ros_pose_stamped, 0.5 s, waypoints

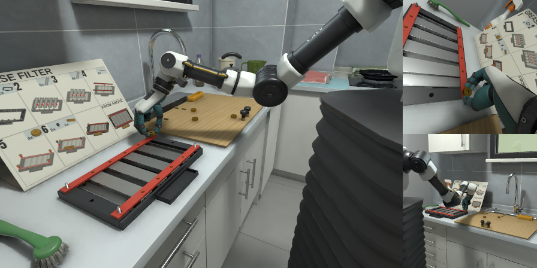R 581 -342 48, -1 0 -100, 85 53 -1, 20, tips 15 29 124, 24 64 126, 7 64 126, -10 40 66, -21 39 60. Base. Camera 396 349 359, 2 -90 -43, -100 -1 -2
pose: {position: {x: 0.5808, y: -0.3417, z: 0.0475}, orientation: {x: -0.483, y: -0.875, z: 0.001, w: 0.004}}
gripper: {position: 0.0199}
thumb: {thumb_x: 0.0148, thumb_y: 0.0291, thumb_z: 0.1241}
index: {index_x: 0.0242, index_y: 0.0642, index_z: 0.1256}
middle: {middle_x: 0.0068, middle_y: 0.0637, middle_z: 0.1262}
ring: {ring_x: -0.0103, ring_y: 0.0400, ring_z: 0.0659}
little: {little_x: -0.0211, little_y: 0.0386, little_z: 0.0598}
base: {forward: 0.0000, left: 0.0000, turn_left: 0.000}

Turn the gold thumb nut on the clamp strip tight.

pose: {position: {x: 0.5799, y: -0.3403, z: 0.0471}, orientation: {x: -0.874, y: -0.485, z: 0.001, w: 0.003}}
gripper: {position: 0.0023}
thumb: {thumb_x: 0.0176, thumb_y: 0.0483, thumb_z: 0.1180}
index: {index_x: 0.0220, index_y: 0.0547, index_z: 0.1224}
middle: {middle_x: 0.0060, middle_y: 0.0522, middle_z: 0.1212}
ring: {ring_x: -0.0102, ring_y: 0.0400, ring_z: 0.0608}
little: {little_x: -0.0202, little_y: 0.0390, little_z: 0.0558}
base: {forward: -0.0001, left: 0.0000, turn_left: 0.000}
